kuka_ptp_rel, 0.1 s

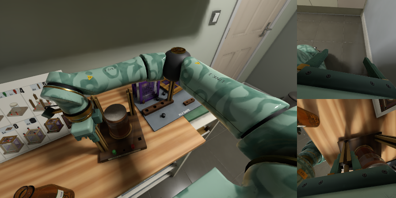R joints 99 6 -92 95 -123 107 -25, 416 43 973, -1 0 -100, 99 -16 0, 26. L joints -5 25 -55 40 70 -64 17, -97 336 468, -71 -1 -71, 12 98 -13, 110. Torso joints 312. Base. Head -27 44. Camera 150 -36 1351, 64 -32 -70, -45 -89 0

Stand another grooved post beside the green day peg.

R: PTP_REL {A1 -0.11, A2 -0.04, A3 -0.08, A4 -0.09, A5 -0.05, A6 -0.10, A7 0.01}
R: GRIP(42.6)
L: PTP_REL {A1 0.03, A2 -0.03, A3 0.01, A4 -0.08, A5 0.03, A6 -0.01, A7 -0.06}
